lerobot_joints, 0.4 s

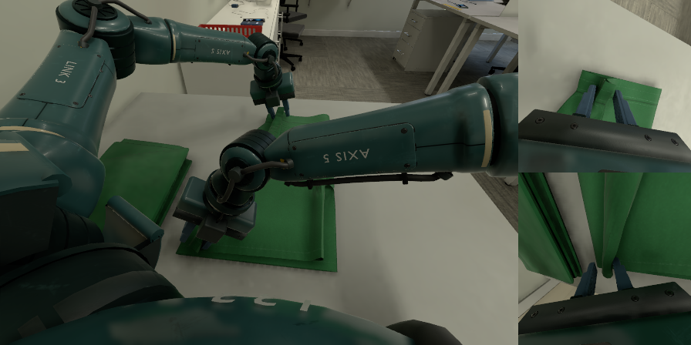R joints 111 -21 -108 92 -55 38 -114, 200 252 811, -28 39 -87, 43 -76 -48, 30. L joints 107 47 -121 74 -81 52 -123, 631 344 819, 41 -5 -91, 47 -84 26, 33. Torso joints 245. Base. Head 35 45. Camera 96 47 1176, 58 41 -71, 57 -82 0
{"right_j1.pos": 110.6, "right_j2.pos": -21.2, "right_j3.pos": -108.1, "right_j4.pos": 92.3, "right_j5.pos": -54.5, "right_j6.pos": 38.3, "right_j7.pos": -114.1, "right_grip.pos": 27, "left_j1.pos": 107.1, "left_j2.pos": 47.2, "left_j3.pos": -121.4, "left_j4.pos": 74.0, "left_j5.pos": -80.7, "left_j6.pos": 52.0, "left_j7.pos": -123.5, "left_grip.pos": 30, "t1.pos": 245.3, "forward.pos": 0.0, "left.pos": 0.0, "turn_left.pos": 0.0, "pan.pos": 34.9, "tilt.pos": 45.0}

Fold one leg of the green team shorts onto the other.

{"right_j1.pos": 108.9, "right_j2.pos": -21.9, "right_j3.pos": -107.8, "right_j4.pos": 91.1, "right_j5.pos": -54.6, "right_j6.pos": 36.9, "right_j7.pos": -114.5, "right_grip.pos": 24, "left_j1.pos": 109.4, "left_j2.pos": 43.9, "left_j3.pos": -125.0, "left_j4.pos": 72.8, "left_j5.pos": -82.0, "left_j6.pos": 56.3, "left_j7.pos": -122.6, "left_grip.pos": 30, "t1.pos": 244.7, "forward.pos": 0.1, "left.pos": -0.2, "turn_left.pos": 0.0, "pan.pos": 34.9, "tilt.pos": 45.0}
